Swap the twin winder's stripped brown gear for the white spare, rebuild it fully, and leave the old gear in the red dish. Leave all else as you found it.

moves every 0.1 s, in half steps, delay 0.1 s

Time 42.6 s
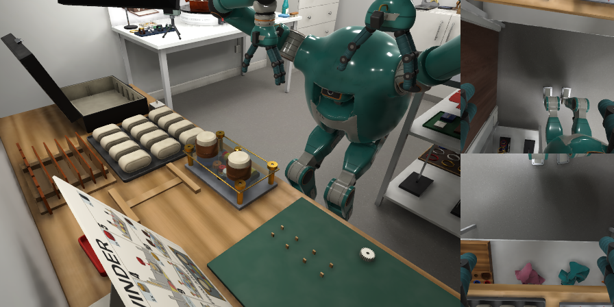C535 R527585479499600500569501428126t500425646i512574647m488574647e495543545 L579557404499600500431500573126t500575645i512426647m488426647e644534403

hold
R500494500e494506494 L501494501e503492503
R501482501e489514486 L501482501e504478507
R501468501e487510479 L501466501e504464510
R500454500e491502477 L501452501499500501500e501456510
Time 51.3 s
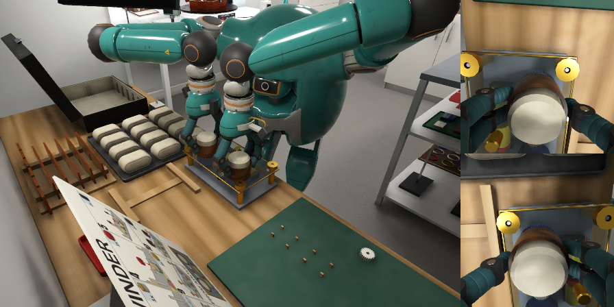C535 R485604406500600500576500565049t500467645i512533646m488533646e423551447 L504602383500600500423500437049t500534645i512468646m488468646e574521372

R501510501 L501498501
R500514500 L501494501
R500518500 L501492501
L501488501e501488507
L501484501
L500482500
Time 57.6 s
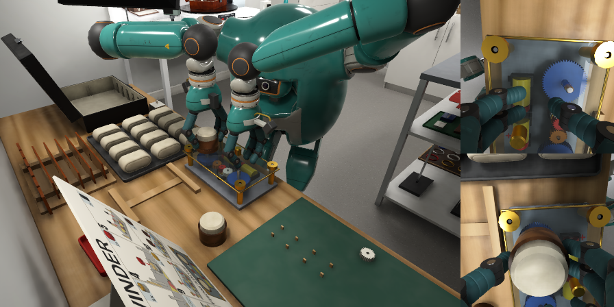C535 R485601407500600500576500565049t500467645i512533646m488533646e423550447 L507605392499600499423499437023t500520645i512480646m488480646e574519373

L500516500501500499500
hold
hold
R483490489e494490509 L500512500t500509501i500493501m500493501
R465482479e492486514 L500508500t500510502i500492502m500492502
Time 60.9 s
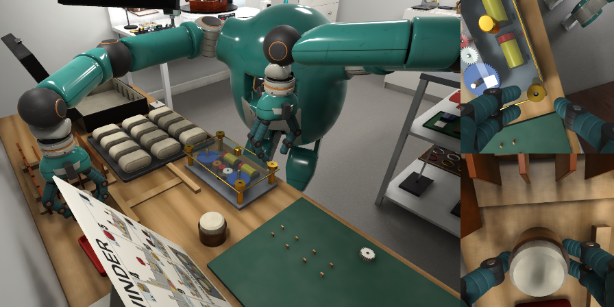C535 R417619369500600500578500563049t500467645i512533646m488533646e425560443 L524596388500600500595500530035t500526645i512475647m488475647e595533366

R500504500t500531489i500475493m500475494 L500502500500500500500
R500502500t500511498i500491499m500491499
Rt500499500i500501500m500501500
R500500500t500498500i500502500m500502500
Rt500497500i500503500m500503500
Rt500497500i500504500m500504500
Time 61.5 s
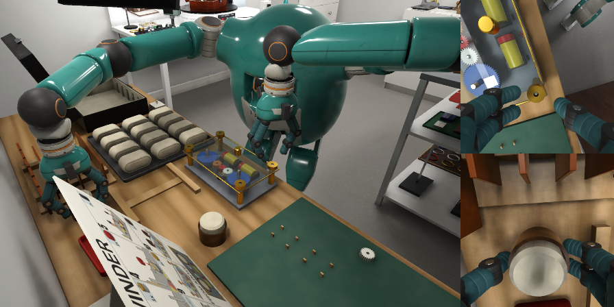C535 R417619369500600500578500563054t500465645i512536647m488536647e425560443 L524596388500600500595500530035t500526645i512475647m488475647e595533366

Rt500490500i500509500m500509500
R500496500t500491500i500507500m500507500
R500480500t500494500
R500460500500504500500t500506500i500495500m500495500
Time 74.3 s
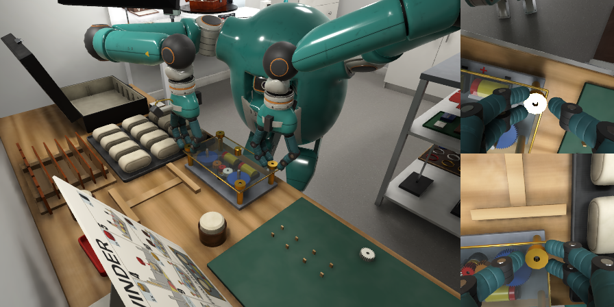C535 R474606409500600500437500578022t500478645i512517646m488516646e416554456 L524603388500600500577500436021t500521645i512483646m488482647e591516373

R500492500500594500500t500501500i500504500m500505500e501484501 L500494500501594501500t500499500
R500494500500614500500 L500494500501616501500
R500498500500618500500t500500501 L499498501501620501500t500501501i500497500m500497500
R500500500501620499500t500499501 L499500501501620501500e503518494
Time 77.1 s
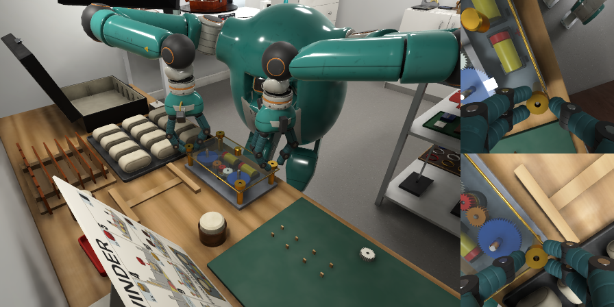C535 R473606409500600500400500492018t500479646i512514647m488514647e417541458 L524603388500600500596500527018t500521646i512486648m488485647e594538364

R501500499500450500500t500509497i500495498m500494498 L501500499500450500500t500478491i500512493m500513494
R501500499500406500500t500517494i500489495m500488495e500504500 L501500499499406499500t500483493i500510495m500511496e500488503
R500500500500384500500t500516494 L500500497499384499500t500483493i500512495m500513495
R500500500500380500500i500489495m500488495 L500500497499380499500t500481492i500514494m500515494e501484504
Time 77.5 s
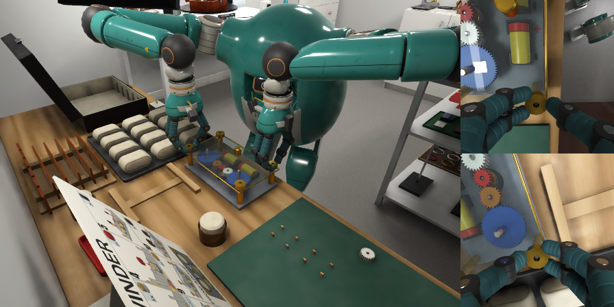C535 R474606409500600500414500448014t500481645i512513646m488513646e417542458 L524603388500600500575500566015t500518645i512486646m488485646e594537365

R500500500500380500500 L500500497499378499500t500479490i500516493m500516493
R500498500500380500500e497508500 L501500499499378499500
R500500500500380500500 L503500497499378499500i500515494
R500500500500382500500 L503500497499378499500t500479491e500486506
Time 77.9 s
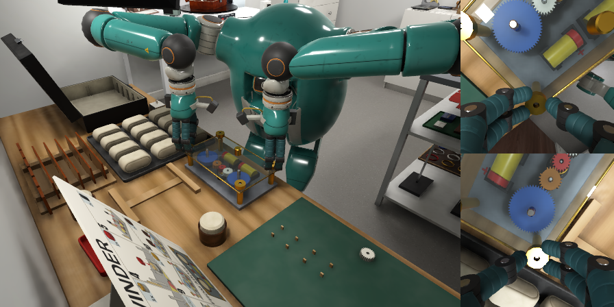C535 R474606409500600500486500401014t500482645i512512646m488513646e417544457 L524603388500600500496500600014t500517645i512487646m488485646e594534365

R499498501500382500500e497506500 L503500497499378499500
R499498501500380500500 L504498499499378499500
R500500500500380500500t500515494i500487495m500488495 L503500500499378499500e499480507
R500500500500380500500t500517493i500486494m500486495 L503500500499378499500
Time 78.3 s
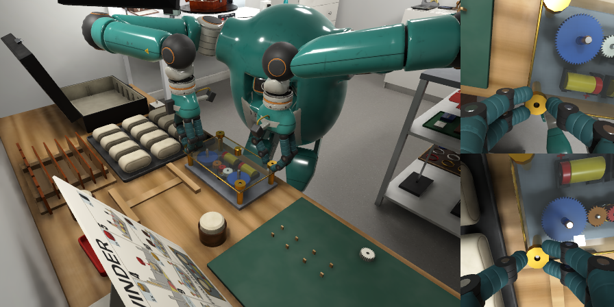C535 R474606409500600500567500426014t500482645i512513646m488513646e416546457 L524603387499600500420499560014t500518645i512487646m488485646e594531366

R500498500500380500500t500518492i500485494m500486494e497508500 L504500501500378497500
R500500500500380500500t500514495i500488496m500489496 L504500501500378497500e497486506
R500500500500380500500 L501498501500378497500
R500500500499380499500 L501500501499378499500e494478509
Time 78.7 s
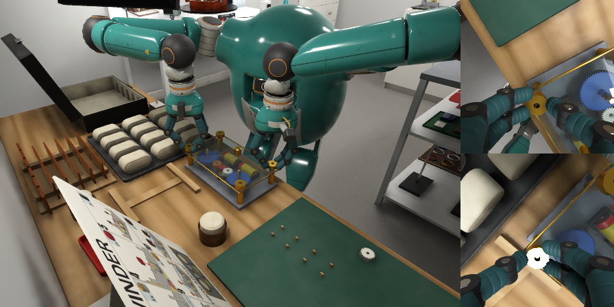C535 R474606409500600500600500505014t500482645i512513647m488513646e416548457 L524603387500600500403500476014t500517645i512488646m488485646e594528368

R500500500499380499500i500488495 L500500503499380499500
R500500500500380500500t500516493i500486494m500487495e499508499 L500498503499380499500
R500500500500380500500t500514495i500488495m500488496 L500500503500380500500e497482509
R500500500500380500500 L499500501500380500500
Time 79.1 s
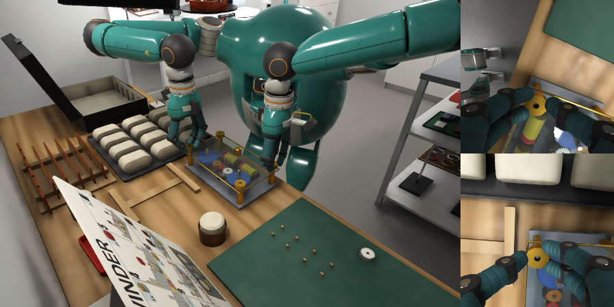C535 R474606409500600500559500581014t500482645i512513646m488513646e416550457 L525603387500600500458500409013t500517645i512488646m488485646e593524369

R500500500499380499500 L497498500500380500500
R500500500499380499500t500511495i500490496m500491496e500506500 L497500500499380499500t500485493i500510496m500514495e493480510
R500500500499380501500t500504499i500497499m500497499 L497500500499380499500t500495498i500503499m500505499
R500500500499388501500t500499500i500501500m500501500 L497498497500388500500t500501500i500499500m500499500
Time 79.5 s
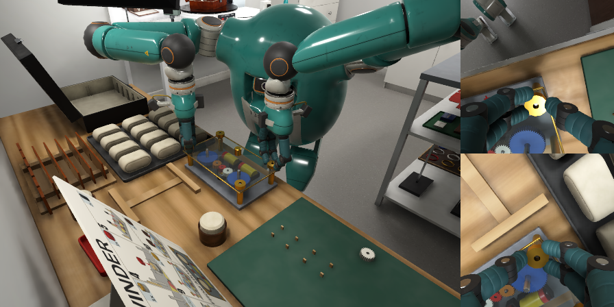C535 R474606409500600500475500597014t500482645i512513646m488513647e416552456 L525603388500600500543499410014t500517645i512488646m488484646e593520371

R499500499500428500500t500498500i500502500m500502500 L497500497500428500500t500502500i500498500m500498500
Rt500497500i500503500m500504500 L497500497500472500500t500503500i500498500m500497500
R500502500500496500500t500496500i500504500m500504500 Lt500504500i500497500m500496500
R500500500500508500500t500496500i500508500m500508500 L500500497500508500500t500505500i500494500e497494503
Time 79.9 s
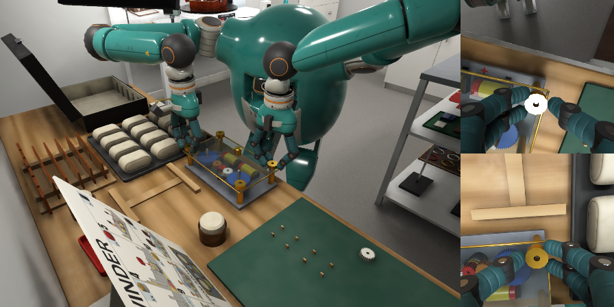C535 R474606409500600500437500578020t500478646i512515647m488516647e416553456 L524603388500600500577500437020t500520645i512484647m488482647e592518372

R500496500500550500500t500498500i500506500m500506500 L500496500500550500500t500502500i500493499
R500492500500594500500t500501500m500504500e500484503 L499492501501594501500
R500494500500616500500m500501500e501484501 L500496500501616501500i500498500
R500498500500618500500t500501500 L500498500501620501500
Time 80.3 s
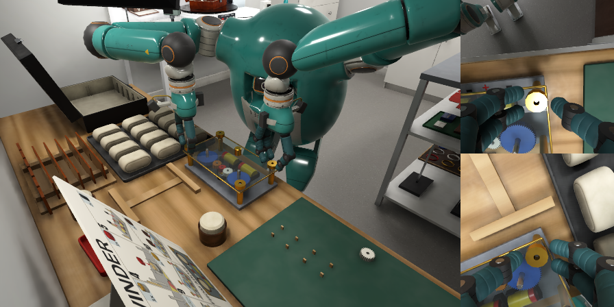C535 R474605409500600500478500598028t500476646i512522647m488522647e416552456 L524602388500600500541500409028t500523645i512478646m488479647e592519372

R500502500500620500500 L500500500501620501500e503518491
R500500500500620500500 L499500499501620501500
R500498500500620500500e501486501 L500500500500620503500
R500500500501620499500 L500502500500620503500
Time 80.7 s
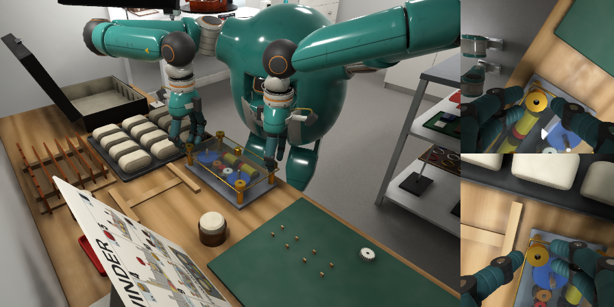C535 R474605409500600500562500579028t500477646i512522647m488522647e416550457 L524602387500600500455500411028t500523645i512478646m488479647e593523370

R500500500501620499500 L500500500500620500500e500514494
R500500500500620500500 L499500501500620500500
R500500500501620501500e501486501 L499500501501620501500e501510496
R500500500501620501500 L501500501501620501500
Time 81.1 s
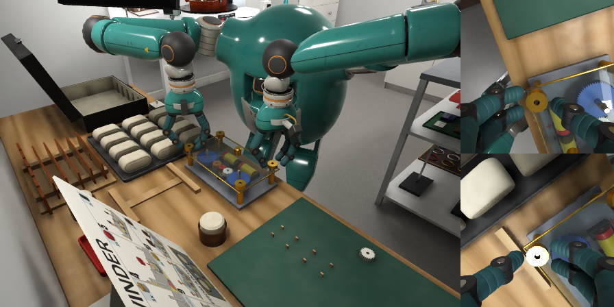C535 R474605409500600500600500502028t500477646i512522647m488522647e416548457 L524602388500600500402500478028t500523645i512478646m488479647e594527368

R500500500500618500500 L500500500501620501500
R500500500500618500500 L500502500501620501500
R499500499500620500500e500488503 L500500500501620501500e501512496
R500500500500620500500 L500500500501620501500
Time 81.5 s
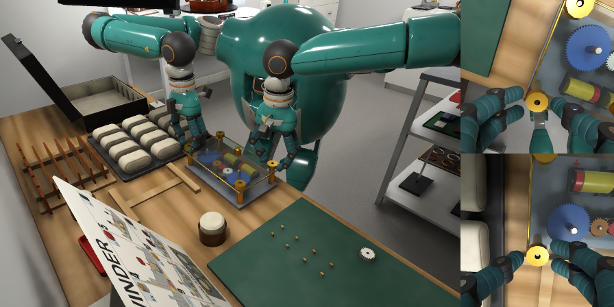C535 R474605409500600500566500424028t500477646i512522647m488522647e417546457 L524602388500600500421500562028t500523645i512478646m488479647e595530367

R500498500500620500500 L500500500501622501500
R500500500500620500500e501488501 L500500500501620501500e499516496
R500500500500620500500 L500500500501620501500
R500500500500620500500 L499500501501620501500e497510497
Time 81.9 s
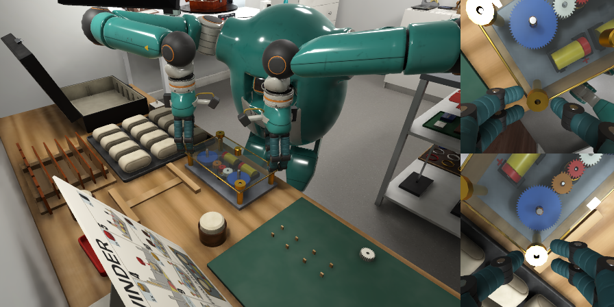C535 R473605409500600500483500402028t500477646i512522647m488522647e417543457 L524602387500600500498500600028t500523645i512478646m488479647e595533366

R500502500500620500500 L499502501500620503500
R500504500500620500500t500505500i500495500m500495500e501490501 L500504500500620503500t500496500i500504500m500505500
R500504500500618500500m500494500 L501506499501620501500t500495500i500505500
R500504500500610500500t500505500i500495500m500494500 L500504500500612500500t500495500m500505500e497510497
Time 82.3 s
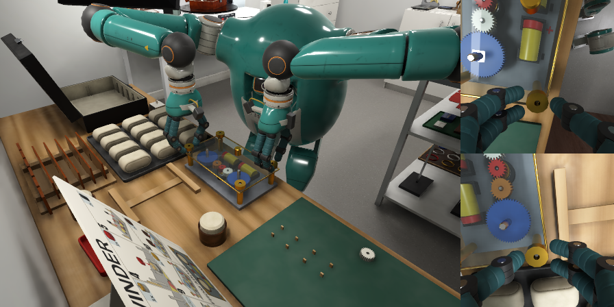C535 R474605409500600500413500451024t500479646i512520647m488520647e417542458 L524603388500600500576500565024t500521645i512479647m488480647e595536365

R500504500500570500500t500500499i500494500m500494500 L500504500500572500500t500495500i500505500m500506500
R499500499500526500500i500495500m500494500 Lt500501500i500505500m500505500
R499500499i500494500m500494500 L499500499500504500500t500501500i500505500m500501500
Rt500505499i500497499m500497499 Li500505500m500500499
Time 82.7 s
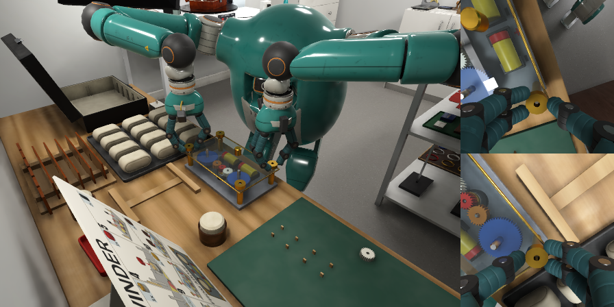C535 R473606409500600500400500491019t500479645i512515647m488514647e417541458 L524603388500600500596500527018t500520646i512485647m488485647e595538364

R501500499500492500500t500514495i500492496m500492496 L500500500500492500500i500505500
R503500500500452500500t500522492i500487494m500487494e501498499 L501500501500450500500t500494498i500502499m500505498
R500500500499406499500t500523490i500485493m500484492 L501500499499406499500t500487495i500507496m500511496
R500500500499384499500i500484493 L501500499499384499500t500482493i500511495m500515495e499486504
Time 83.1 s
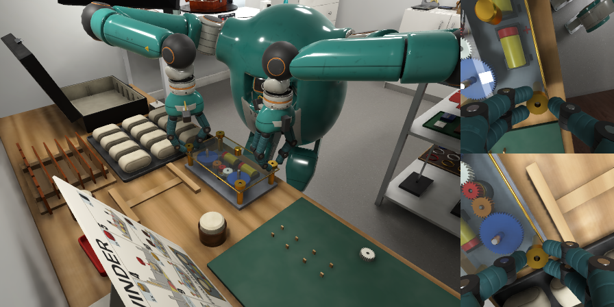C535 R474606409500600500405500468015t500482645i512514647m488513647e417541458 L524603388500600500587500549016t500519645i512487647m488485646e595538364

R499500499500382500500t500520491m500485493 L500500500499380499500t500484494i500512495
R500498500500380500500m500486494 L501500499500380500500t500483493i500513495m500514495
R500498500500380500500i500484493e499506499 L501500499500380500500e500486506
R500500500500380500500 L501500499499380499500t500483492i500513494m500514494
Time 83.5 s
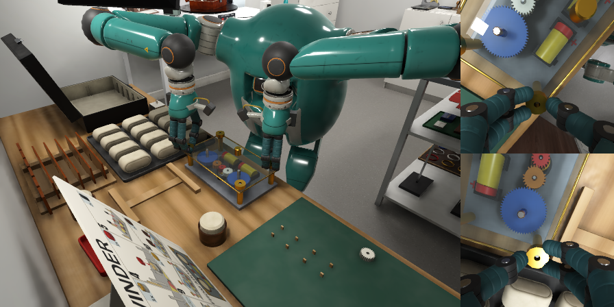C535 R474606409500600500465500406013t500482645i512514646m488512646e417544458 L524603388500600500517500598013t500517645i512488646m488487646e595536365

R500500500500380500500 L501500499499380499500t500480491i500515493m500516493e497484506
R500498500500380500500 L501500499499380499500
R500498500500380500500e500506500 L503500500499380499500e499480507
R500500500500380500500 L503500500499380499500
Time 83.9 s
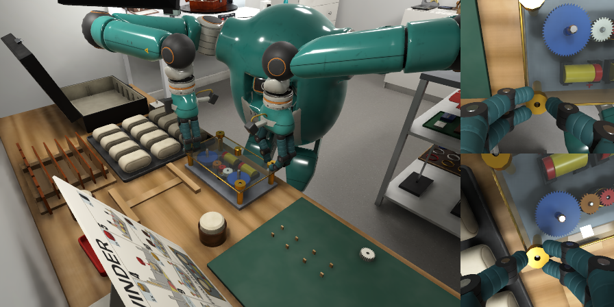C535 R474606409500600500550500413013t500483645i512514646m488512646e417545457 L524603388500600500435500576013t500517645i512488646m488487646e594532366

R500500500500380500500 L503500500499380499500
R500500500500380500500e497508500 L501500501499380499500
R500500500500380500500 L501500501499378499500e496482507
R499498501500380500500 L501500501499380499500
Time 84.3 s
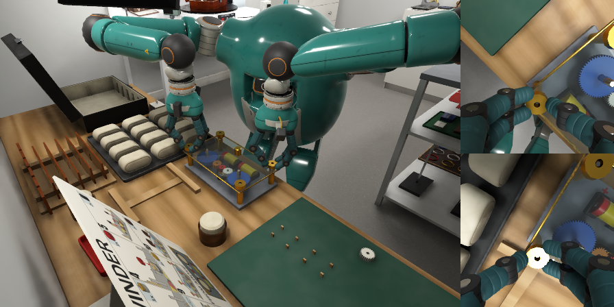C535 R474606409500600500599500484013t500483645i512514646m488512646e416547457 L524603388500600500400500497013t500517645i512488646m488487646e594529367

R499500501499380499500 L500500500499380499500e496480507
R500500500499380499500 L500500500500380500500
R500500500500380500500e499508499 L500500500500380500500
R500500500499380501500 L501500499500380497500e494480509
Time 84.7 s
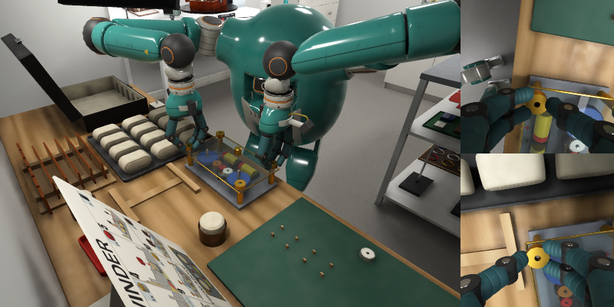C535 R474606409500600500575500566013t500483645i512514646m488512646e416549457 L524603388499600500439499421012t500517645i512488646m488487646e594525369

R500500500500380500500 L501500499500380497500
R499500501500380500500 L500500500499380499500
R499502501500380500500 L500502500499380499500e494482509
R500500500500380500500 L500502500499380499500
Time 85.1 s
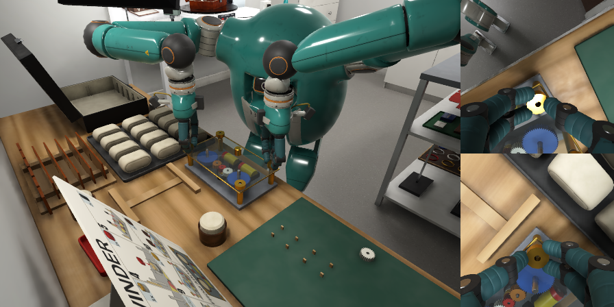C535 R474606409500600500496500600013t500483645i512513646m488512646e416551456 L524603388500600500522500403005t500512643i512490645m488489645e593522370

R500498500500388500500e501500499 L500502497500388500500
R499494499499430499500 L500498497500428500500
R499492499499474499500 L500494497500472500500
R500494500
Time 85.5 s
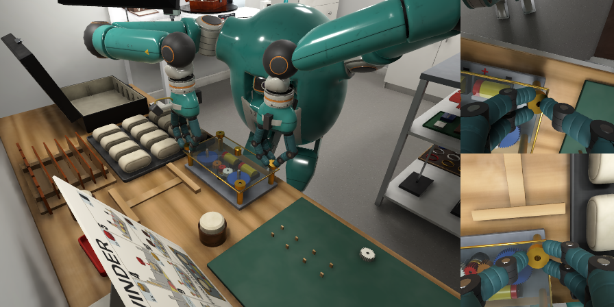C535 R474605409500600500437500578013t500483645i512514646m488512646e416552456 L524603388500600500577500436005t500512643i512490645m488489645e592518372

R500496500
Li500510496m500513495
hold
hold
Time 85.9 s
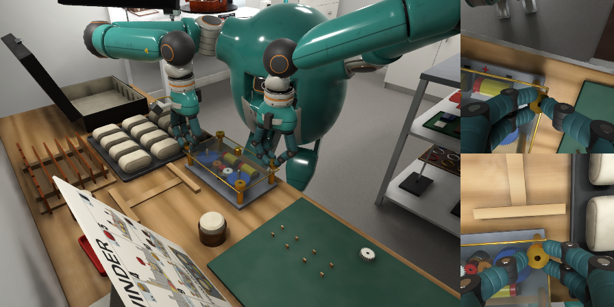C535 R474604409500600500437500578013t500483645i512514646m488512646e416552457 L524602388500600500577500436004t500512643i512492644m488490645e592518372

hold
Lt500488494i500507498m500508497
Lt500496498i500502499m500503499
Lt500501500i500499500m500499500
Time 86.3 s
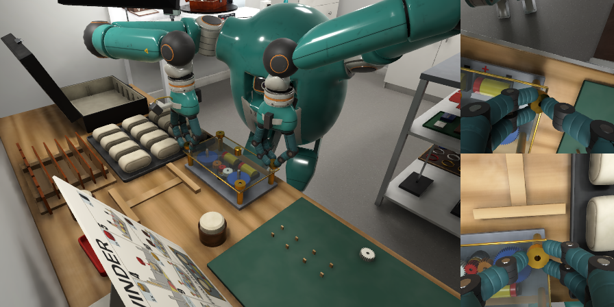C535 R474604409500600500437500578013t500483645i512514646m488512646e416552457 L524602388500600500577500436004t500513644i512493644m488491645e593518372

Lt500502500i500497500m500498500
Lt500503500i500496500m500496500
Lt500504500i500495500m500495500
Lt500512501i500485502m500487501
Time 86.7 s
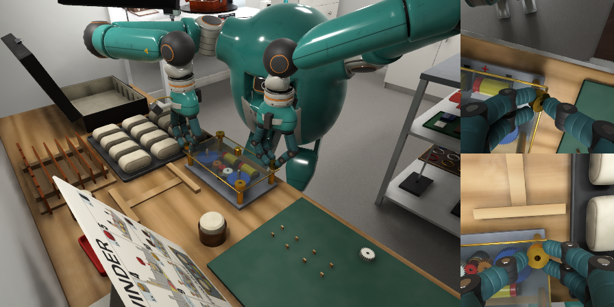C535 R474604409500600500437500578013t500483645i512514646m488512646e416552457 L524602387500600500577500436009t500515644i512490644m488488645e593518372

Li500486502m500487501
L499498501t500508501i500488502
L499488501t500504501m500494501
L500476500
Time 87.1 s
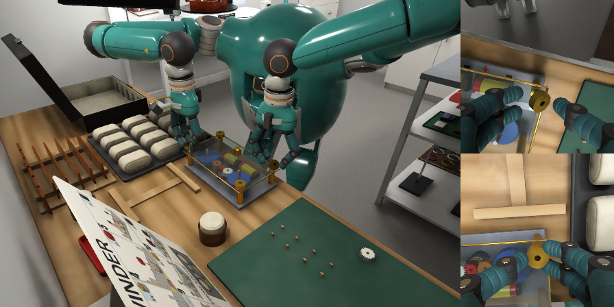C535 R474604409500600500437500578013t500483645i512514646m488512646e416552457 L524602388500600500577500436033t500526645i512476646m488476646e592518372

L500472500i500498500
Ri500483492 L500476500
L500486500
hold
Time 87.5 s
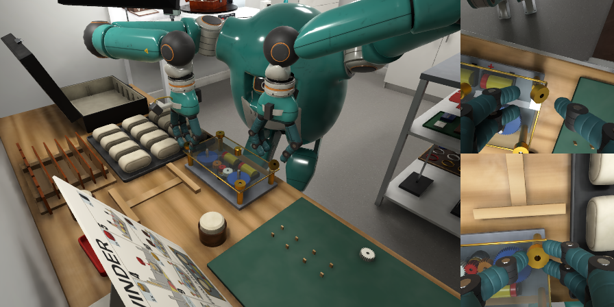C535 R474604409500600500437500578013t500483645i512513646m488512646e416552457 L524596388500600500577500436036t500527645i512474646m488474647e594516373

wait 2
Lt500496499i500502500m500503499
Lt500499500i500501500m500501500
Lt500495499i500503499m500504499
L500500500500508500500t500501500i500500501m500499500
L500500500500544500500
L500500500501584501500i500499501e501512496
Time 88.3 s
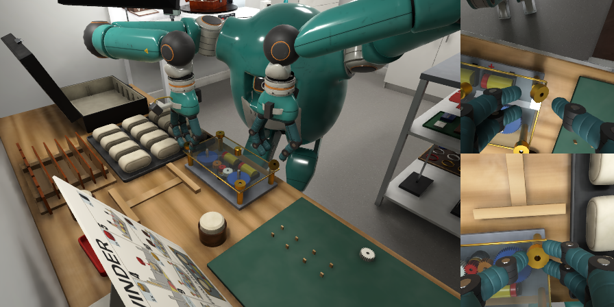C535 R474604409500600500437500578013t500483645i512513646m488512646e416552457 L524596388500600500575500434031t500524645i512475646m488476646e594516373

L500500500501608501500
L500500500501616501500
L500500500500620500500
L500502500500620500500e500516492
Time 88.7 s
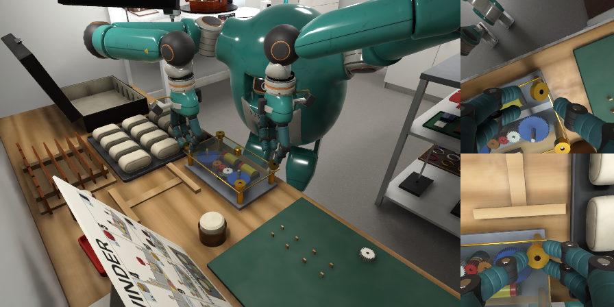C535 R474604409500600500437500578013t500483645i512513646m488512646e416552456 L524596388500600500513500401034t500526645i512474647m488475646e595520371

L500500500501620501500
L500500503501620501500
L500500500501620501500e501516493
L500500500501620501500
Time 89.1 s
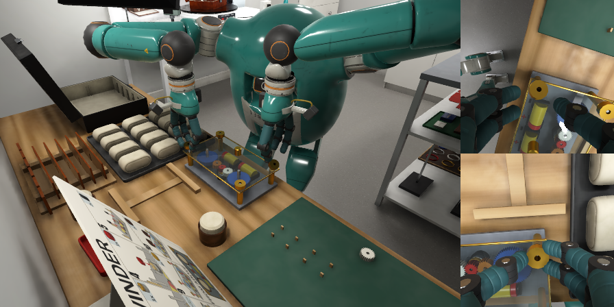C535 R474604409500600500437500578013t500483645i512513646m488512646e416552456 L524596388500600500431500427034t500526645i512474647m488475646e595524369

L500500500501620501500
L500502500500620500500e499516493
L500500500500620500500
L499500501501620501500
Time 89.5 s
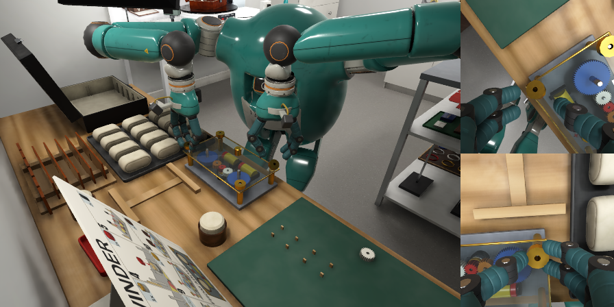C535 R474604409500600500437500578013t500483645i512513646m488512646e416552456 L524596387500600500400500507034t500526645i512474647m488475646e595527368

L499502501501620501500e504516493
L500500500501620501500
L500498500501620501500e501512496
L500500500501620501500
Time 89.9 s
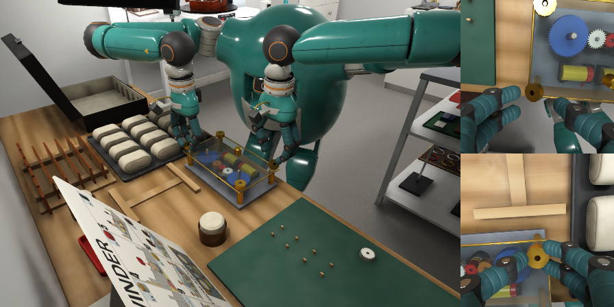C535 R474604409500600500437500578013t500483645i512513646m488512646e416552456 L524596388500600500442500582034t500526645i512474647m488475646e595531366

L500502500501620501500
L500500500501620501500e499514496
L500500500501620501500
L499500501501620501500
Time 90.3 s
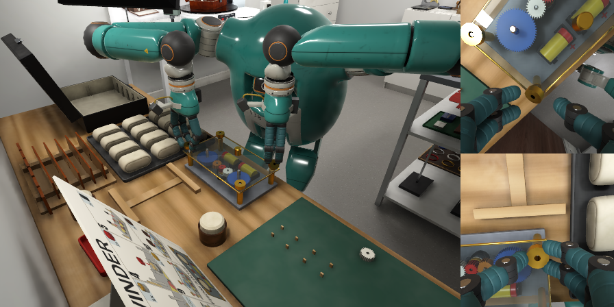C535 R474604409500600500437500578013t500483645i512513646m488512646e416552456 L524596387500600500527500596034t500526645i512474647m488475646e595535365

L499502501501622501500e500516494
L500500500501612501500
L501500501500570500500
L500500500500526500500
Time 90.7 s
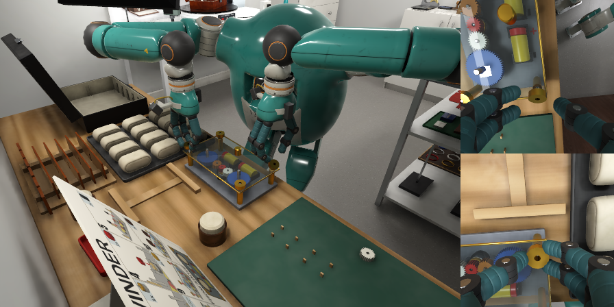C535 R474604409500600500437500578013t500483645i512513646m488512646e416552456 L524596388500600500591500542034t500526645i512474647m488475646e595538364

L500500500
L500500500500500500500
L500502500500504500500
L500516500500524500500
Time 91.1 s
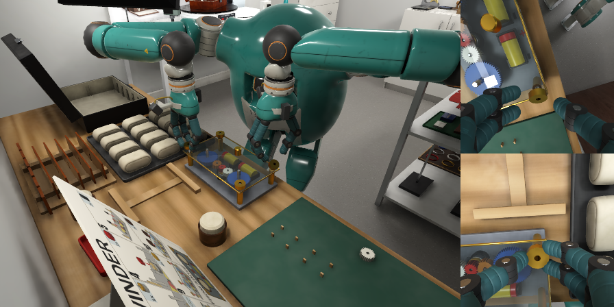C535 R474604409500600500437500578013t500483645i512513646m488512646e416552456 L524596388500600500595500531034t500526645i512474647m488475646e595539364

L500532500500544500500t500497501i500505500m500503501e499516496
L500536500500556500500t500496501i500506500m500504501e499516496
L501528499501554501500t500496500m500504500
L500514500501534501500t500495500i500506500m500506500
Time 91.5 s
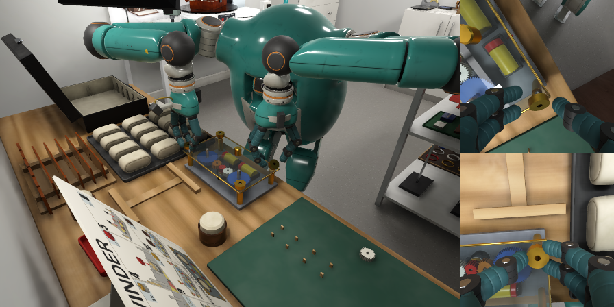C535 R474605409500600500437500578013t500483645i512513646m488512646e416552456 L524601388500600500600500503030t500524646i512478647m488476647e594541363

L500504500t500499500i500506500m500506500
Li500506500
Li500506500m500506500
Li500506500m500506500
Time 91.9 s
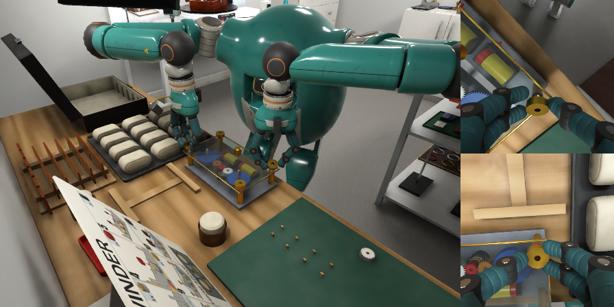C535 R474604409500600500437500578013t500483645i512513646m488512646e416552456 L524603388500600500599500488021t500521646i512484647m488482647e595543363

Li500506500m500501500
Li500506499
Lt500498499i500502499m500503499
L500498500t500490497i500507497m500510497
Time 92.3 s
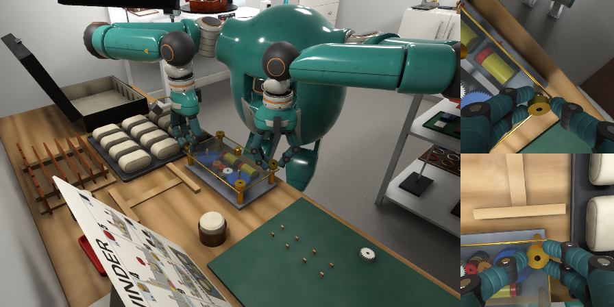C535 R474604409500600500437500578013t500483645i512513646m488512646e416552456 L524603387500600500599500489018t500522646i512489647m488484647e595543363

Lt500484494i500512495m500514495
Li500512494m500514495
Lt500485494i500511495
Lm500514495
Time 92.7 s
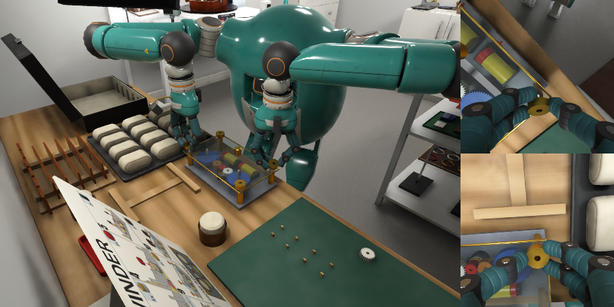C535 R474604409500600500437500578013t500483645i512513646m488512646e416552456 L524603387500600500599500489013t500519645i512492646m488486647e595543363

L500498500500492500500t500484494m500517493
L500498500499454499500t500482493i500507497m500519492
L499498501499410499500t500481492i500508497m500520491
L499500501499388499500t500483493i500506497e500484503
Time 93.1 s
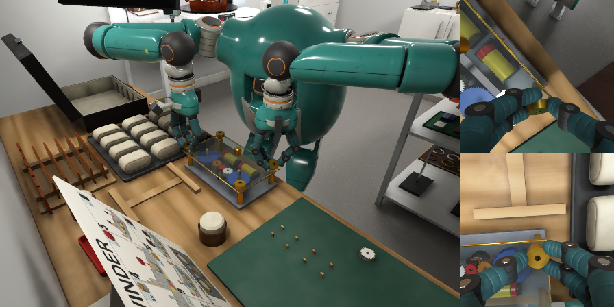C535 R474604409500600500437500578013t500483645i512513646m488512646e416552456 L524603387500600500600500503010t500518644i512496644m488485647e595543363

L500500500500384500500t500481492i500507497m500521491
L500498500499384499500m500521490
L499500501499384499500i500506497e500486503
L499500501499384499500m500522490
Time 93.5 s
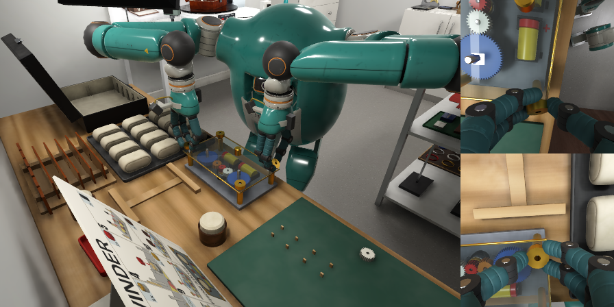C535 R474604409500600500437500578013t500483645i512513646m488512646e416552456 L525603387500600500565500576010t500518644i512497644m488485647e595540364

L500500500497384500500
L499500499499384499500e503486503
L499498499499382499500
L499498499499382499500
